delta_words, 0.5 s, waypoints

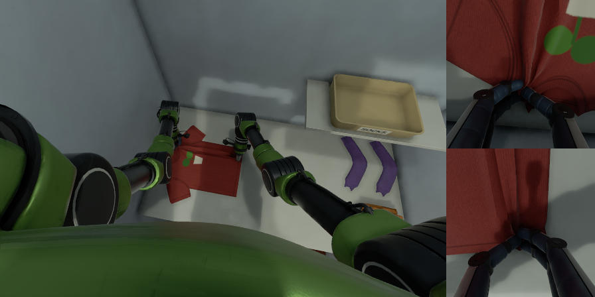R 81 948 373, 0 100 2, 18 -2 98, 0, tips 0 -7 145, 12 4 146, -12 5 147. L -243 949 433, 0 100 2, -18 2 -98, 0, tips 0 9 145, 12 -5 146, -12 -3 147. Base. Camera 967, 0 92 39, 100 0 0

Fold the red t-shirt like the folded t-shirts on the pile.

R right 1 up 27 away 3 tipaway 8 tipright 2t500529482i500479487m500476486 L right 1 up 27 away 3 tipaway 8 tipright 2t500472482i500522487m500523487 B500500500
